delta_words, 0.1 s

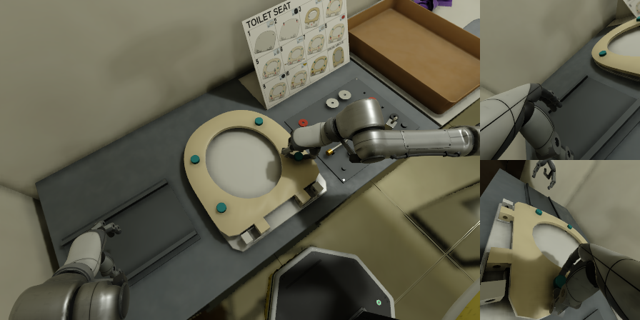R 150 670 349, -4 100 4, -99 -5 10, 13, tips 16 30 122, 18 70 124, 7 48 70, -11 45 62. L -324 609 69, 0 100 0, 40 0 -92, 83, tips 10 -1 134, 25 -101 135, 7 -101 136, -11 -43 71. Base. Camera 711, -4 89 46, 100 4 0

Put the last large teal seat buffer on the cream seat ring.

R left 1 down 2 away 1 cw 1 close 13t500504499i501495498m500500500r500500500 L right 0 open 1t500500500i500500500m500500500r500500500
